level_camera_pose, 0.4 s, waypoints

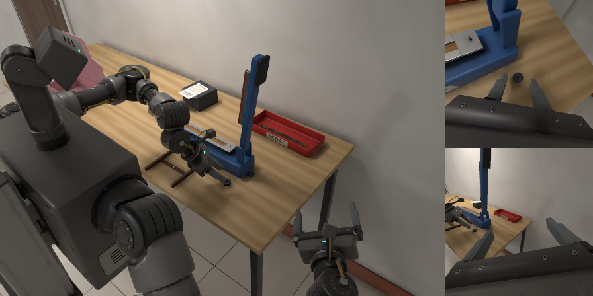R 191 654 548, 17 7 98, 94 -32 -14, 110. L -59 844 893, 60 79 10, 16 0 -99, 46. Base. Camera 1683, -4 64 77, 100 6 0
R548663387517507598594468486110 L485711473560579510516500401046 B500500500

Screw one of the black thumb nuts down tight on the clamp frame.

L490722474560579510516500401047
